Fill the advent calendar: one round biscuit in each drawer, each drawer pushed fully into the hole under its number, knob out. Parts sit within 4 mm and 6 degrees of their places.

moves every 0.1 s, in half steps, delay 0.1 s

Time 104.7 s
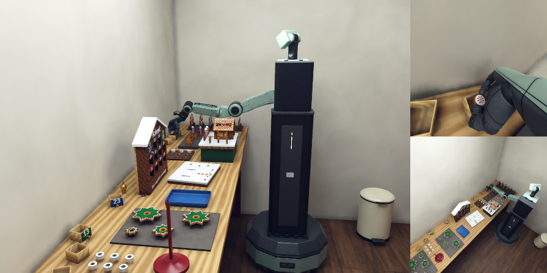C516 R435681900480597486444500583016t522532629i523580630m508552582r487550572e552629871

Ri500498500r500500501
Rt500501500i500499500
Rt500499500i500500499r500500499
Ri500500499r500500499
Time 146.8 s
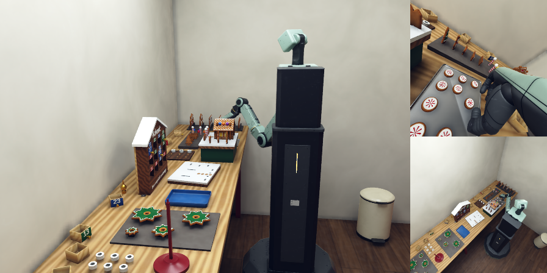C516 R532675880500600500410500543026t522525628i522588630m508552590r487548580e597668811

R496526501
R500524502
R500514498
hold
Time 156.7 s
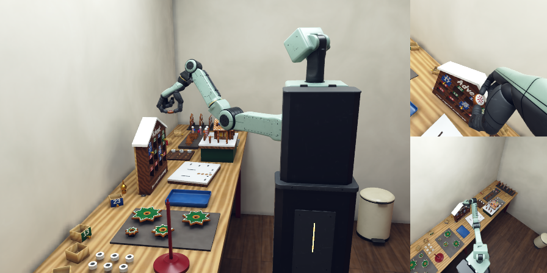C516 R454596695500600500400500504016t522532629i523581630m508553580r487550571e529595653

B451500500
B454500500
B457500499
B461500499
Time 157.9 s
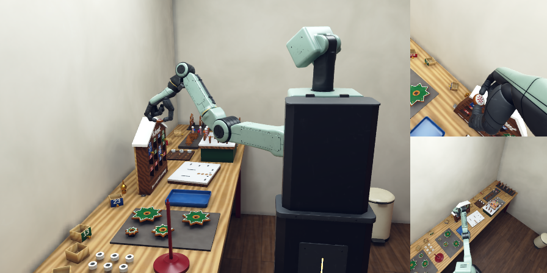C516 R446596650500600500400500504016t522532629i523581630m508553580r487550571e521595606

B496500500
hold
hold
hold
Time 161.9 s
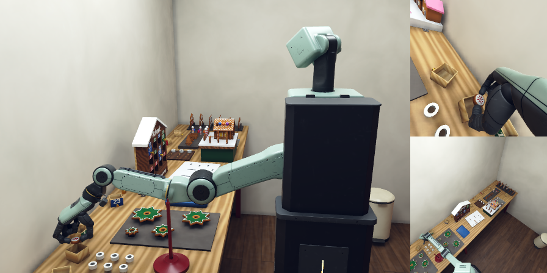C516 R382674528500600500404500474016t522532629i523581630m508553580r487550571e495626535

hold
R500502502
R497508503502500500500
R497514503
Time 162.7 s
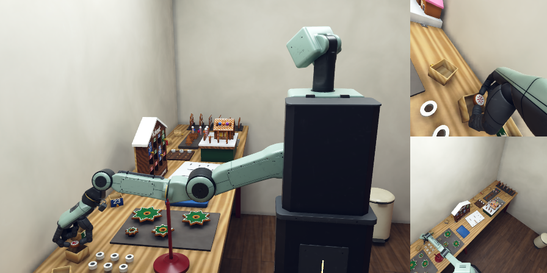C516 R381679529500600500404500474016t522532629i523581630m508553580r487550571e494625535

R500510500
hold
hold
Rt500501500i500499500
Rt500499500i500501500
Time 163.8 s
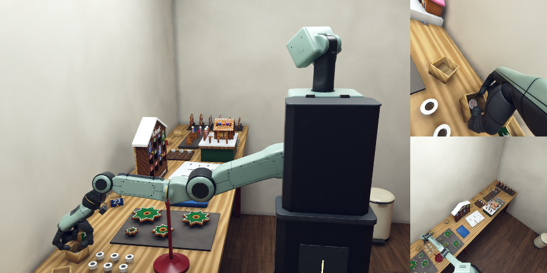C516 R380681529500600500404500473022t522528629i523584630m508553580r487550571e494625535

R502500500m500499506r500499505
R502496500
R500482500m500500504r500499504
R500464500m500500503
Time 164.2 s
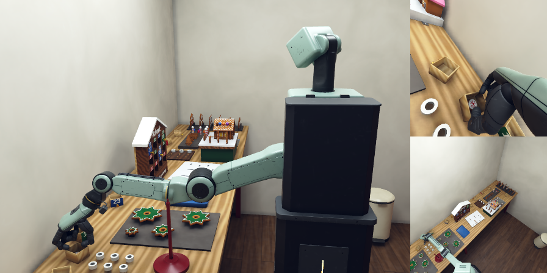C516 R381680529500600500404500473022t522527629i523585630m508552586r487549576e494625535

R500456500m500500503r500500503
R500458500r500500502
R500474500
Rr500500501
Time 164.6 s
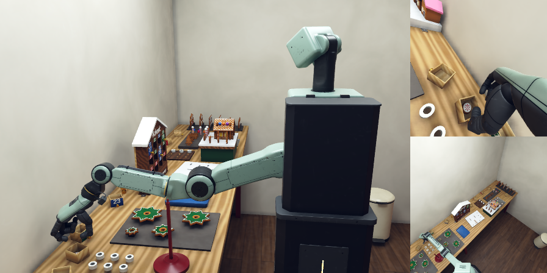C516 R380671529500600500404500473022t522527629i523585630m508552589r487548579e494624535

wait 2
Rm500500501
Rt500498504i498504506
Rt500488515i497517516
Rt501476520i497531518
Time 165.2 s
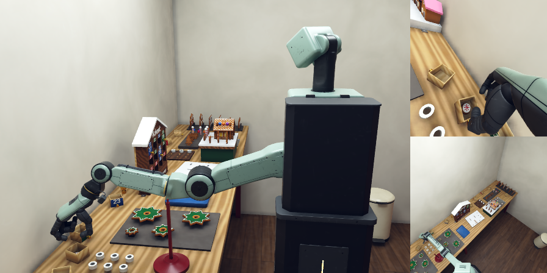C516 R380671529500600500404500473025t522526631i522588635m508552590r487549580e494623535

Rt499466514i499533510
Rt497472504
hold
hold
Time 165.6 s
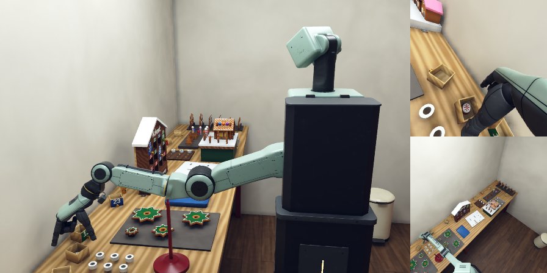C516 R380671529500600500404500473079t521490649i520624649m508552590r487549580e494623535

Ri500501500
hold
hold
R502498500498504500500t500506501i500499500
R503498503494508499500t500509501i500495501
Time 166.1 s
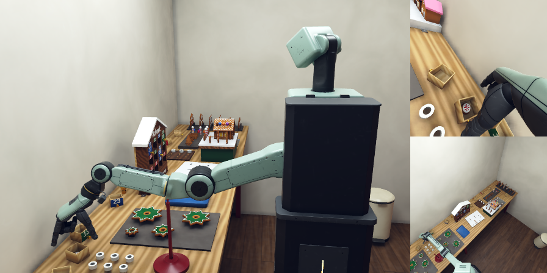C516 R380671529500600500404500473082t520487648i520625648m508552590r487549580e494623535

R504498507490512498500t500512501i500492502
R505496512486516497500t500511500i500491501
R507496514482522498500t500511500i500490501
R510496517480526497500t500511500i500490500
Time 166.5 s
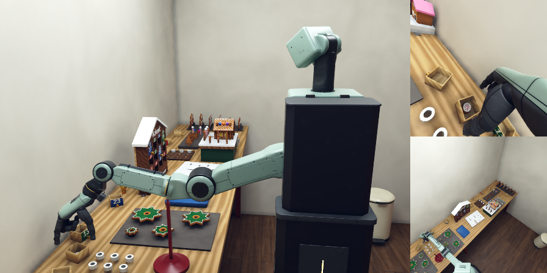C516 R381670530501600493402500482065t520500649i520617650m508552590r487549580e494625537

R510496517480528497500t500506500i500490500
R509494515478528499500i500501500
R511496513477526501500t500506500i500498500m500500497r500500498
R513496515479526503500t500501500i500498500m500501500r500500501
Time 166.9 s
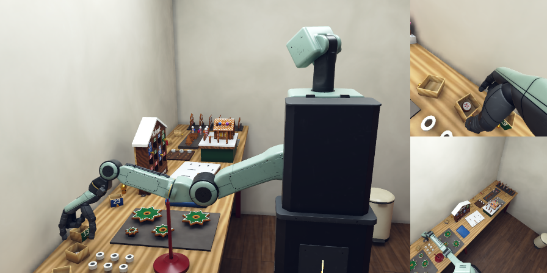C516 R383669533500597477400500503051t520509649i520606650m508552590r487549580e498631540

R512496517479528503500i500497500r500500501
R511496515479526503500i500497500m500500501r500500501
R511496513478526505500t500501500i500500499
R513496515480526505500t500506500i500496500m500499498r500500497
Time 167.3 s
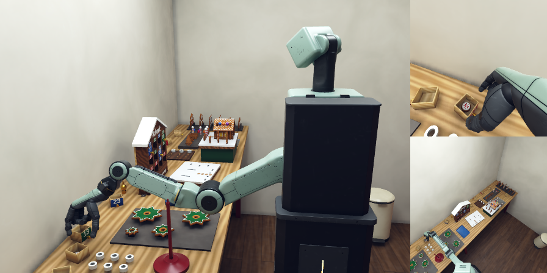C516 R385668536491592462403500524049t520511649i520604650m508553590r487548580e503641542

R513496515482526508500t499500500i499499500m500500501r500500499
R512498511482524508500i500498500m500500501r500500501
R509504506486518505500
R505508505491512504500r500500501
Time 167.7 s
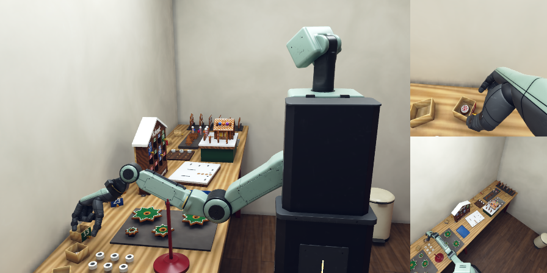C516 R388667538477584452410500543046t519512649i519602650m508552590r487548579e510650542

R503514503t500499500
R501518502
R500514500500500500500
hold
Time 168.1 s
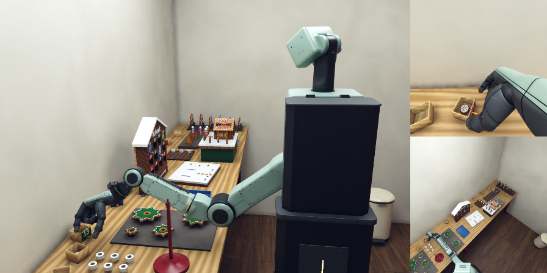C516 R388670539473582449412500548047t519511649i520601650m508552590r487548580e512653542

hold
hold
R497504495
R493512488
R489522477
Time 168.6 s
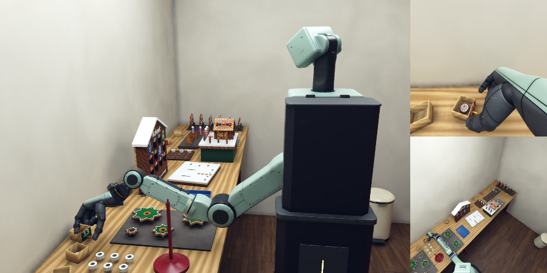C516 R388671539473582449412500548047t519511649i520601650m508552590r487548580e512653542

R486530472
R489534479
R494534490
R499528498
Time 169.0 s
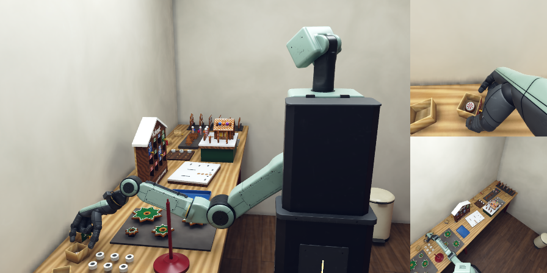C516 R385677534473582449412500548047t519511649i520601650m508552590r487548580e512653540

R502520499
R502510499
hold
hold
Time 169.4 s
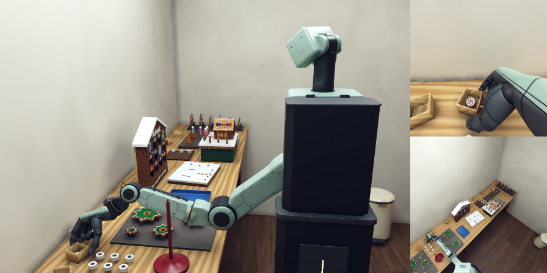C516 R385682533473582449412500548047t519511649i520601650m508552590r487548580e513654539

Rt500503500i500496500
R500500500t500507500i500493500
Rt500510500i500490500
Rt500511500i500490500
Rt500503500i500496500m500500499r500500499
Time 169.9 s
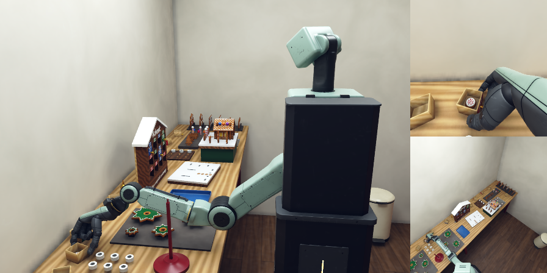C516 R385682533473582449412500548038t519517649i520595650m508552590r487548580e513654539

Rt501509499i501490499m500500497r500500497
Rt501517497i502483497m500499496r500500496
Rt501518497i502482497m500500496
Rt501520496i502480496m500500496r500500497
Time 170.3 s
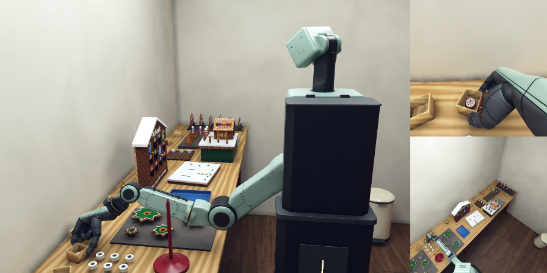C516 R385682533473582449412500548033t519520649i520592650m508552586r487549577e513654539

Rm500500496r500500497
Rm500500496r500500497
Rm500500496r500500497
Rm500500496r500501497
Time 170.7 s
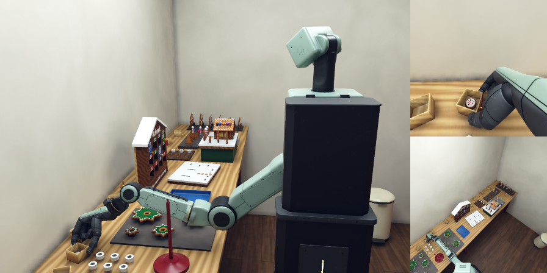C516 R385682533473582449412500548033t519520648i519591650m508552581r487549573e513654539

R500496500
R500488502498500501500m500501497r500501497
R500476502
R502464500
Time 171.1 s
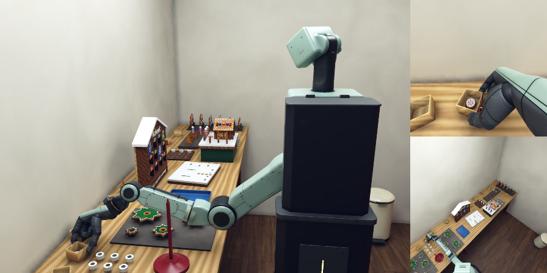C516 R385680533472581449412500548033t519520648i519591650m508553577r487550570e512654539

R503458503m500501499r500501498
R508464510500502500500
R514474526500506500500
R524482543500510500500
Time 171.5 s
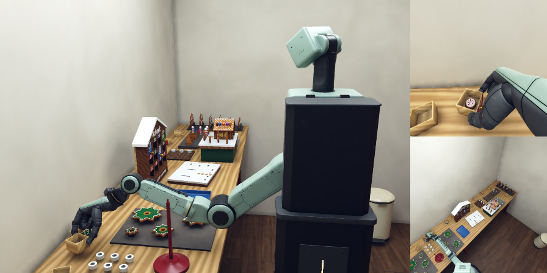C516 R386672535471581449413500549033t519520648i519591650m508554576r487551567e512653540

R535482560500514500500
R542482574500518500500
R545482583500520500500
R548484588500522500500
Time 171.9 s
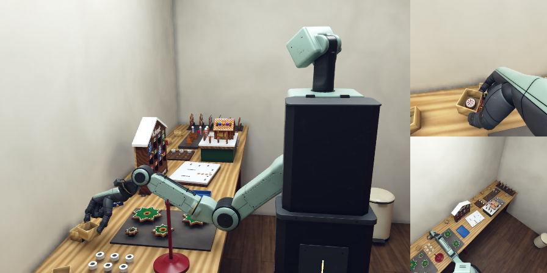C516 R394668550465581453420500559033t519520648i519591650m508554576r487551567e517658544

R550486589498522500500
R550486589498522500500
R550484590500522500500
R550486589500522498500
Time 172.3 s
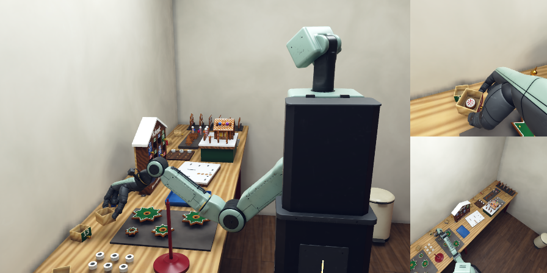C516 R405665570457580459431500572033t519520648i519591650m508554576r487551567e523663549

R550486589500522498500
R550486589500522498500
R552486589500522498500
R550484589500522500500
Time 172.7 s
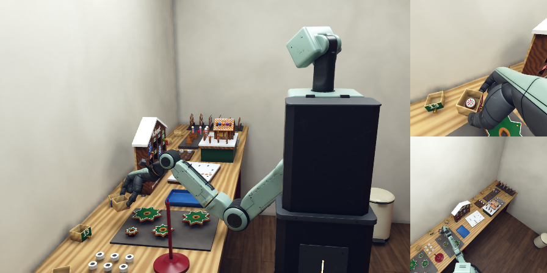C516 R416661590451581467445500583033t519520648i519591650m508554576r487551567e528665555

R550484589502522500500
R551484587502522500500
R551484587500522500500
R551482587500522498500
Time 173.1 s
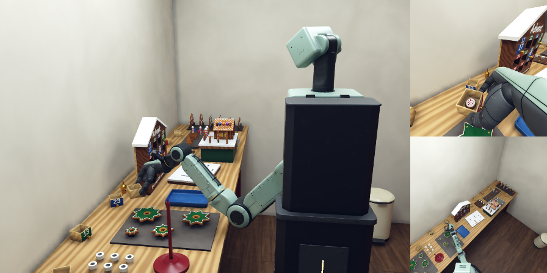C516 R427658610446581476459500591033t519520648i519591650m508554576r487551567e532666561

R551482587500522498500
R549482586500522500500
R551482587500524500500
R551482587500524498500
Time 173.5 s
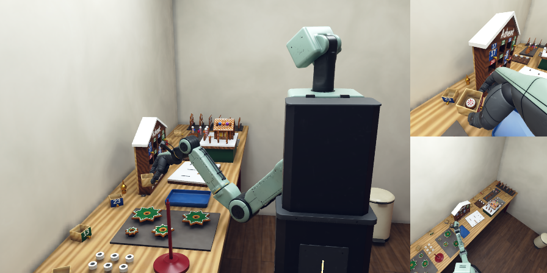C516 R438654631443581486476500597033t519520648i519591650m508554576r487551567e535664568

R549482586500522498500
R549482584502522500500
R546484579502520500500
R538484573500518500500
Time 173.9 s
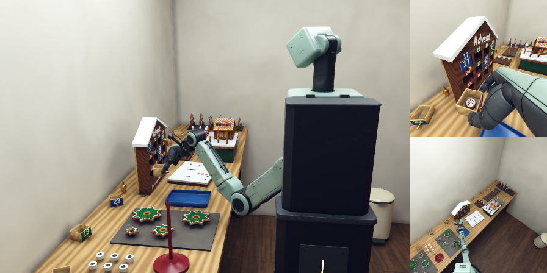C516 R449650650441581496493500600033t519520648i519591650m508554576r487551567e537661576

R528486561500516500500
R519490548502514500500
R502492533
R478496515500504498500
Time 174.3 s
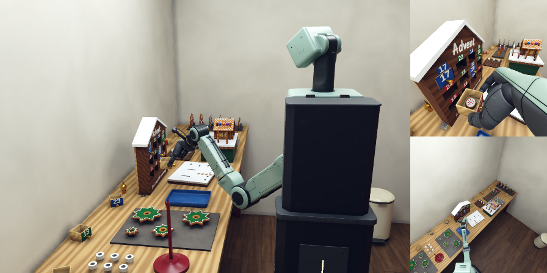C516 R455648663441581502504500600033t519520648i519591650m508554576r487551567e538657582

R469500507
R474500504
R485500501
hold
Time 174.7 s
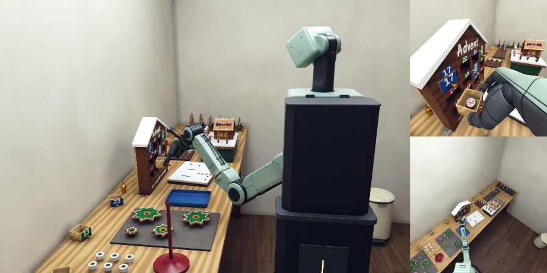C516 R449648665442581503505500600033t519520648i519591650m508554576r487551567e534654583

R500498500
hold
R500500500
R495502503501498504500
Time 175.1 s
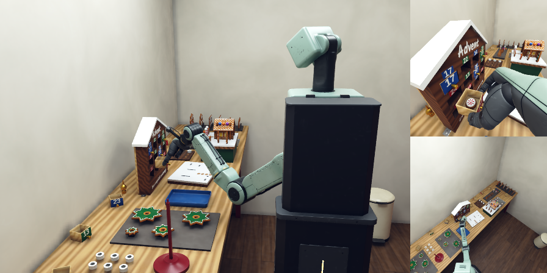C516 R449647665442581503505500600033t519520648i519591650m508554576r487551567e534653583

R486506507500496508500
R484508506499496512500
R486508505500498516500
R489508502501500515500
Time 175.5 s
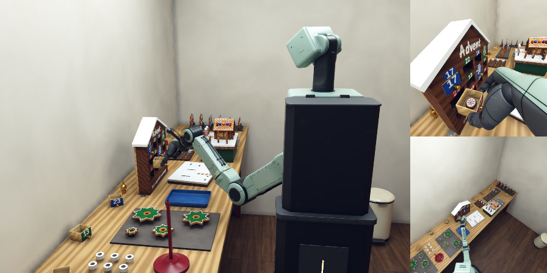C516 R446649666436577501502500600033t519520648i519591650m508554576r487551567e535654584

R492504500t500519497i503480497r500501500
R494502501501500502500
R495504503
R495504505
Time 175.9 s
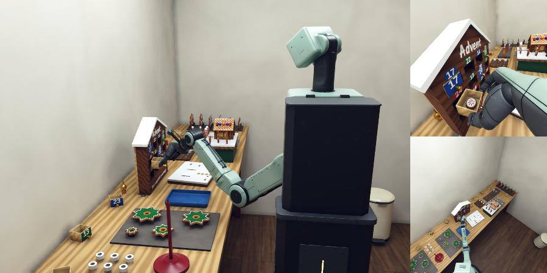C516 R444650667432574502502500600033t518520648i520591650m508554576r487552567e536656583

R493498504499500498500
R489496503500502492500
R485494501499504485500
R480490497499508485500
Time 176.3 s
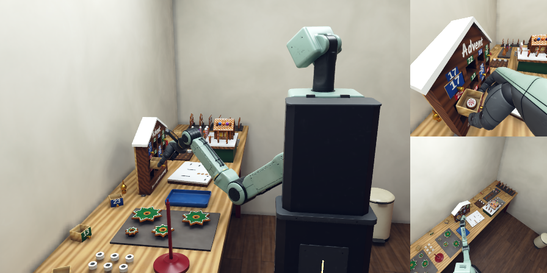C516 R442650668435576502503500600033t518520648i520591650m508554576r487552567e534653583

R476492496498512489500
R474496496499514494500t502520497
R474496496500512498500
R480498497500508500500
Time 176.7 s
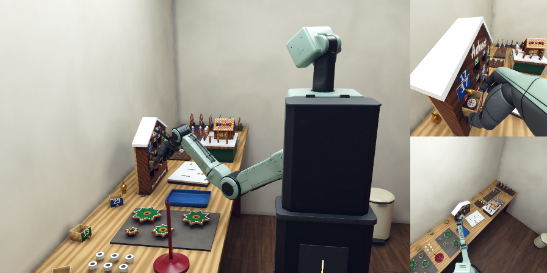C516 R437648667441581507512501599033t518520648i520591650m508554576r487552567e527647583

hold
hold
hold
Rt503519497
Rt502515498i501485498
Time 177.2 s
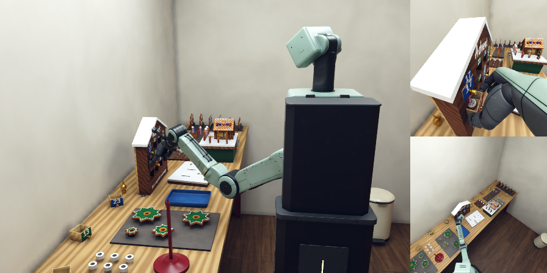C516 R435648667441581508514501599033t518520648i520591650m508554576r487552567e525645583

Rt500505500i500495500
Rt499500500i500501500
Rt500499500
Ri501501500
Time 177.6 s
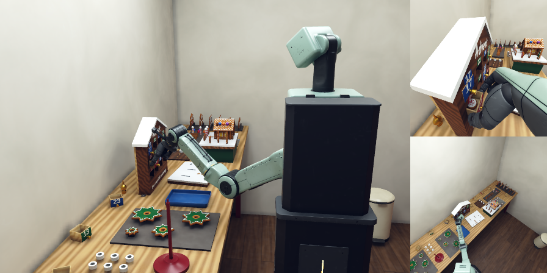C516 R435648667441581508514501599035t518519649i519593650m508554576r487552567e525646583

Rt500499500
Rt500497500i500502500
Rt500494500i500505500m500499504r500499503
Rt501496500m500500507r500499506
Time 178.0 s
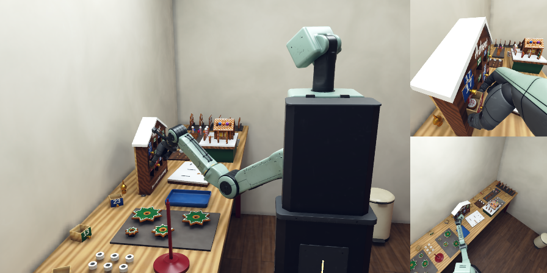C516 R435648667441581508514501599038t518517649i520594650m508554576r487552567e525646583

Ri500503500m500500507r500499506
R502498500t501500500m500500507r500499507
R511500498m500499506r500499506
R522500495m500499505r500498505
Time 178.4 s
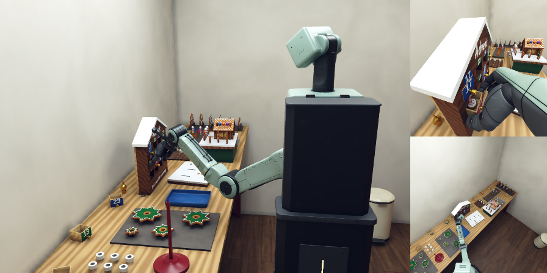C516 R435648667441581508514501599043t519514649i520599650m508553584r487550574e525646583

R529494493492494500500
R530490487484488498500
R520492478488490499500m500500501r500500501
R503496470
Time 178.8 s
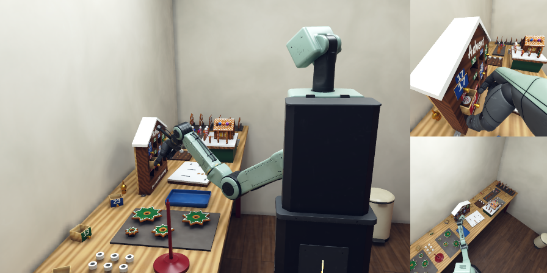C516 R440647665442581501510506599043t519514649i520599650m508552589r487548579e528647584

R487500470
R479500478
R478500490
R478500499
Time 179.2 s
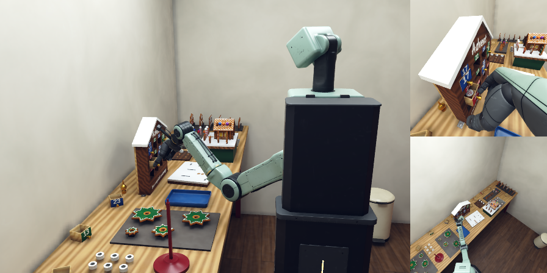C516 R439647659442581498508508599043t519514649i520599650m508552590r487548580e527648582

R477500501
R478500499
R482498500
R487498503
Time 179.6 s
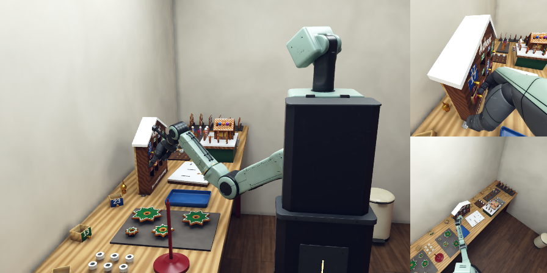C516 R434647658442581498508508599043t519514649i520599650m508552590r487548580e525646582

R495500503500500500500
R496500501
Ri501501500
hold
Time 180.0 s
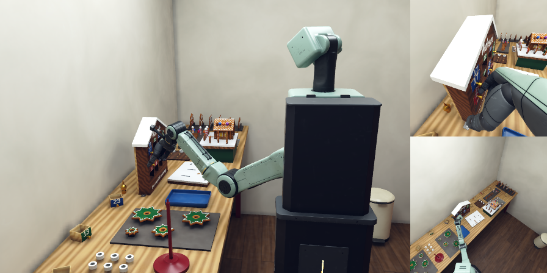C516 R432647659442581498509508599042t519514649i519597650m508552590r487548580e524644582

R498500500
R504500499
R515500498
R528500495
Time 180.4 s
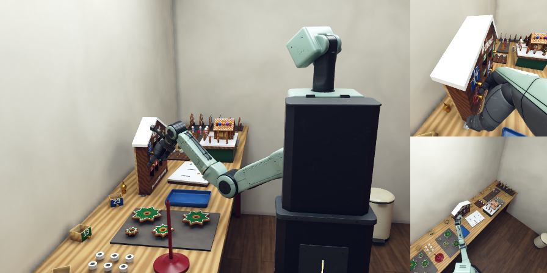C516 R433647659442581498509508599043t519514649i520598650m508552590r487548580e524645582

R537500493t500498500i500502500
R530500489t500497500i500503500
R514504483498498500500
R491510463496494499500
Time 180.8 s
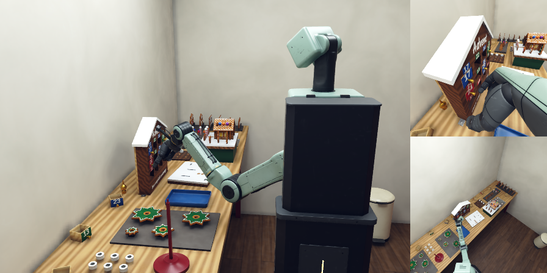C516 R439647656442581498508508599046t519512649i520601650m508552590r487548580e527649581

R470516439496490499500
R457518424494490499500
R453518416494488501500
R451518414494488501500
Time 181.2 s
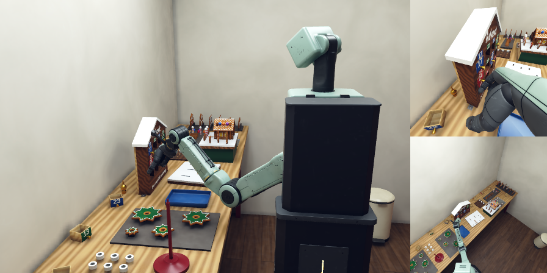C516 R432650642442581491502512599047t519511649i520601650m508552590r487548580e526652576

R451520414494488499500
R449520413494486499500
R448518417496484499500
R443516428498482501500
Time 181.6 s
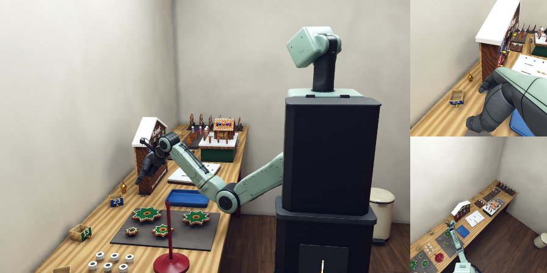C516 R421655622444581482491516598047t519511649i520601650m508552590r487548580e522654568

R439512446501478502500
R441504479505478505500
R445498513508480508500
R447496547512480509500
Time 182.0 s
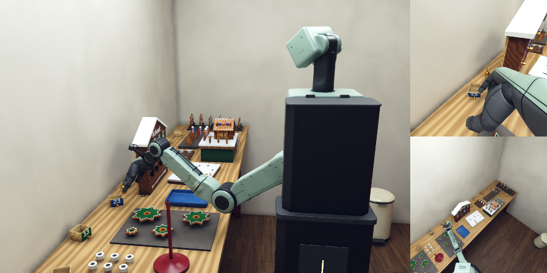C516 R408657613446580475476513596047t519511649i520601650m508552590r487548580e518651564

R450500570516480510500
R460512579515484506500
R473526578512490501500
R485530562508494500500
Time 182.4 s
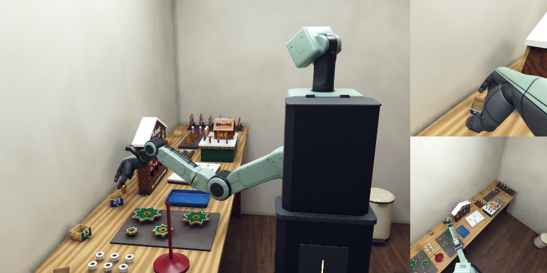C516 R397659627447581476462503592047t519511649i520601650m508552590r487548580e514642571

R494532540
R501532521502500500500
R502530509502500500500
R501522504
